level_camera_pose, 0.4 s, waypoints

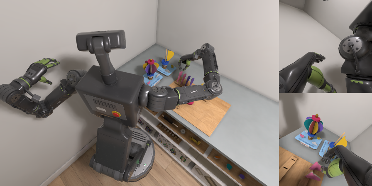R 294 736 801, -14 98 -13, -71 -1 70, 12, tips 15 33 124, 24 59 125, 6 60 125, -10 40 66, -21 39 59. L -480 506 546, 9 71 69, -41 66 -63, 96, tips 15 12 123, 21 -106 124, 4 -106 125, -13 -107 122, -28 -104 102. Base. Camera 879, -3 79 62, 100 4 0
R574684450486598487429499570012t500500500i500500500m500500500r500500500l500500500 L380626386509571569459566437096t500500500i500500500m500500500r500500500l500500500 B500500500

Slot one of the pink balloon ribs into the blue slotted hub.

R574692450486598486428499569012 L380626387
